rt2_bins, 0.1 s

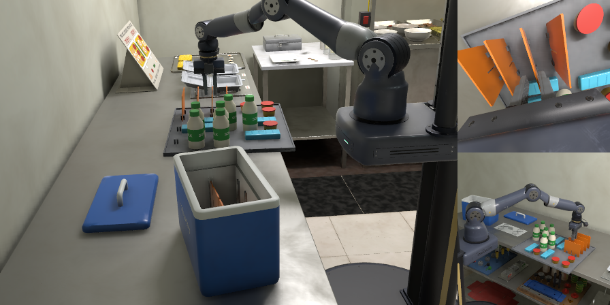R 538 -465 111, 0 0 -100, -100 3 0, 22. Base. Camera 545 1340 629, -3 -92 -39, -100 5 -4

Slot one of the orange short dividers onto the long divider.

0 128 128 128 128 128 128 255 128 128 128
